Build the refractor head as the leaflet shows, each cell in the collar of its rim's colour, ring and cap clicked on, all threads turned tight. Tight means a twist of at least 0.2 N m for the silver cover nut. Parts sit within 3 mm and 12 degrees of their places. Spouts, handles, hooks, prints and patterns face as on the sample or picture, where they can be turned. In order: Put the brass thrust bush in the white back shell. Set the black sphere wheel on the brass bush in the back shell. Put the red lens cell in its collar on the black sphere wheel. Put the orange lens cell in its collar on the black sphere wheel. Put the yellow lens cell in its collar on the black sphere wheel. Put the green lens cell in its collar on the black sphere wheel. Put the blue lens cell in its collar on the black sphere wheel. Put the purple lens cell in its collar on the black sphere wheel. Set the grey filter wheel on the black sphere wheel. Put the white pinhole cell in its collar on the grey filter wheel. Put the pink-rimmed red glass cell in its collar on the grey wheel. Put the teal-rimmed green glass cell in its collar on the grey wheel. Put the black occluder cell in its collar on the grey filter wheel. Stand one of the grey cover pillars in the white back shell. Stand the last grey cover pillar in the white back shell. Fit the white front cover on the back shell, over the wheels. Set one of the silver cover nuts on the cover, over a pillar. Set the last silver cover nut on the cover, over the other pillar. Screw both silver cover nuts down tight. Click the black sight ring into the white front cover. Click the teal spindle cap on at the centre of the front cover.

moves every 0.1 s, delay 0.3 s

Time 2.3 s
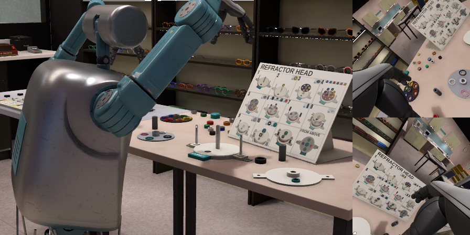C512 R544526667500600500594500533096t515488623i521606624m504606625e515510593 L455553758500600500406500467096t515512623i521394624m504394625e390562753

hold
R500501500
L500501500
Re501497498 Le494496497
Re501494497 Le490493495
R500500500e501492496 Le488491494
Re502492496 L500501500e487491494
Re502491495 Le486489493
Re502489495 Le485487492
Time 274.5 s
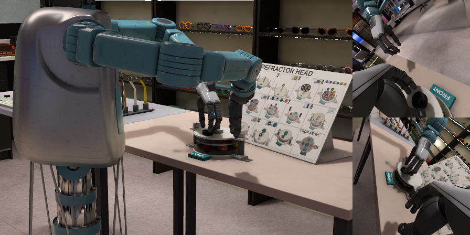C512 R543586618500600500508500600032t515523625i524570626m506570625e503530535 L527594669500600500455500589034t515478624i524430625m506429625e488525754

Li500503500m500504500
Lt500497500
Lt500499500i500502500
Lt500494499i500504499m500504499
Lt500499500i500501500m500501500
Li500499500m500499500
hold
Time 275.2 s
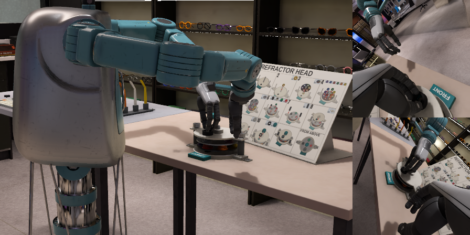C512 R543586618500600500508500600032t515523625i524570626m506570625e503530535 L527594669500600500455500589013t515468624i524440625m506440625e489525754

hold
L500502500
L500504500
L500505501
L499508502
L499510502m501500500
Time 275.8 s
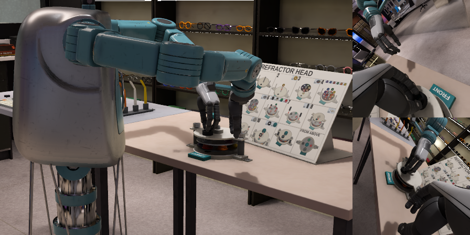C512 R543586618500600500508500600032t515523625i524570626m506570625e503530535 L527594669500600500455500589011t515466624i524440625m506440625e489525754

L499512503500500501500
L499514503
L498516503m500499501
L498516504
Li501499501
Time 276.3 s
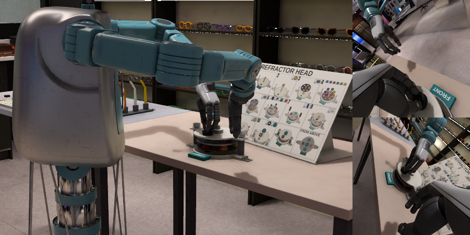C512 R543586618500600500508500600032t515523625i524570626m506570625e503530535 L527595669501600499455502589011t515467624i524441625m507441625e488526754

L499511503t500497500i500500501m500501500
L499507502t501493498i500503499m500503499
L500502500t501488496i499506498m499506497
L500497499t501491498i499504499m499504499
L500496498t500495499i500501500m500501500
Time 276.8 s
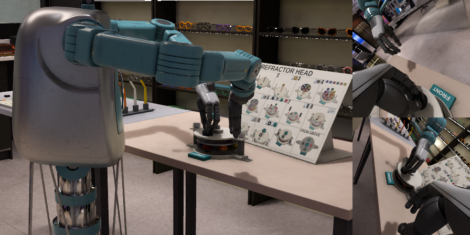C512 R543586618500600500508500600032t515523625i524570626m506570625e503530535 L527595669501600499455501589010t515465624i524440625m507441625e488526754

L500498499t499507502i501496501m501495502
L500499500i501496501
hold
hold
hold
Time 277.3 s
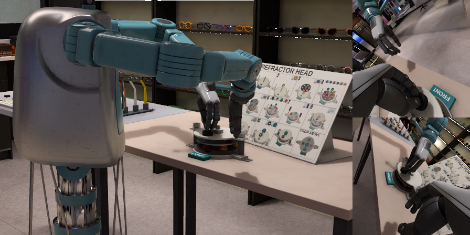C512 R543586618500600500508500600032t515523625i524570626m506570625e503530535 L526594669500600500455500589007t515464624i524441625m507441625e488526754

L501491503500499500500
L501483509500497500500
L502483520500493500500e487488513
L503489531500489500500t500503500i500497500m500497500e480491519
L505495543500486500500t500509500i500491500m500491500e473496523
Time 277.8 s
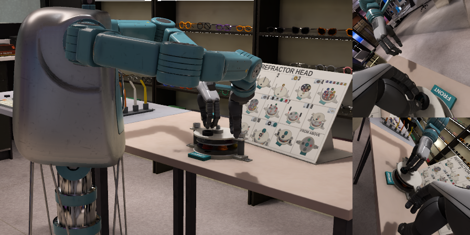C512 R543586618500600500508500600032t515523625i524570626m506570625e503530535 L527590670500600500454500589011t515466624i524440625m507440625e487524756

L506499551500483500500t500514500i500486500m500486500
L506501554500481500500t500516500i500484500m500484500
L505504554500481500500
L506506554501482500500
L506507554501482500500
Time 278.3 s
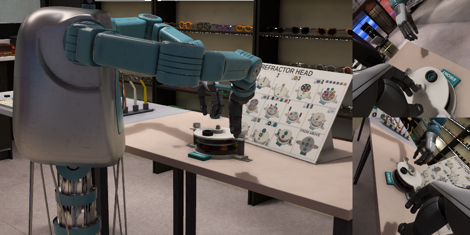C512 R543586618500600500508500600032t515523625i524570626m506570625e503530535 L530587693500600499431501573037t515479624i524427625m507427625e472522768

L506507554500482500500e473500511
L506507554500481500500
L507507554500481500500
L506508554501481500500
L506507553501482500500
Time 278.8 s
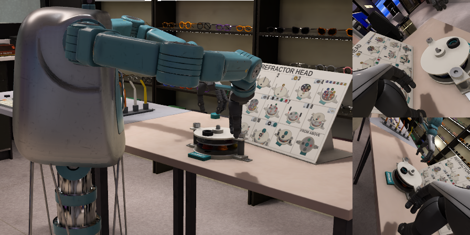C512 R543586618500600500508500600032t515523625i524570626m506570625e503530535 L533591722501600499411501545049t515485624i524421625m507421625e456523776

L506507553500482500500
L506507554500482500500
L506507554501481500500
L506507553501481500500
L507507553500482500500e500498500
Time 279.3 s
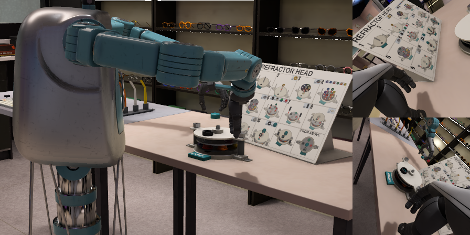C512 R543586618500600500508500600032t515523625i524570626m506570625e503530535 L536595751500600499401500513049t515485624i524421625m507421625e447525778

L506508554500482500500
L507507554501481500500
L506507554501481500500
L506506553501482500500
L506507553501482500500
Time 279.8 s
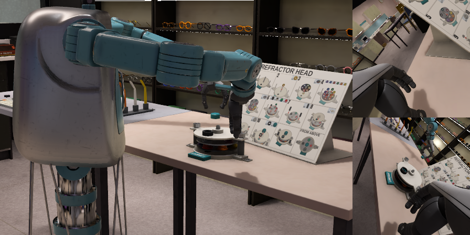C512 R543586618500600500508500600032t515523625i524570626m506570625e503530535 L540599780500600500402500478049t515485624i524421625m507421625e448526778

L506507551501482500500
L505506544501485500500
L504505535500488500500e519504492
L503503525500491500500e516502493
L503501516501494499500
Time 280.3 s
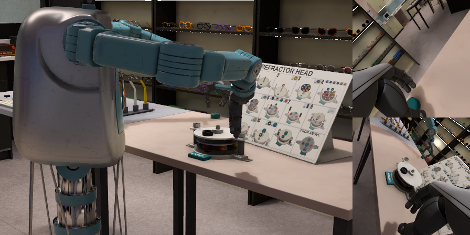C512 R543586618500600500508500600032t515523625i524570626m506570625e503530535 L543602807500600500414500448049t515485624i524421625m507421625e457529775

L501501507
hold
hold
hold
L500509501500500501500
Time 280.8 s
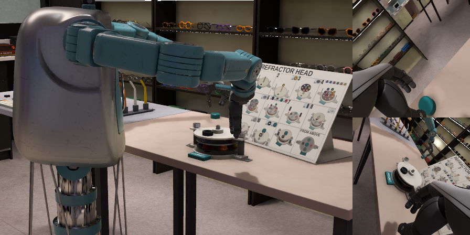C512 R543586618500600500508500600032t515523625i524570626m506570625e503530535 L544603814500600500420500440049t515485624i524421625m507421625e461530773

L499517501
L500522500
L500522500t500497500i500503500m500502500
L500518500t500495500i500505500m500505500
L500512500t500495500
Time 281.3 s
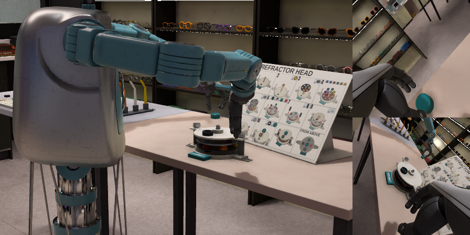C512 R543586618500600500508500600032t515523625i524570626m506570625e503530535 L544609815499600500420500440049t515485624i524421625m507421625e464533772

L500506500t500496500i500505500m500505500
Lt500496500i500505500m500504500
Li500505500m500504500
Lt500501500i499500500m500504500
Li500499500m500505500
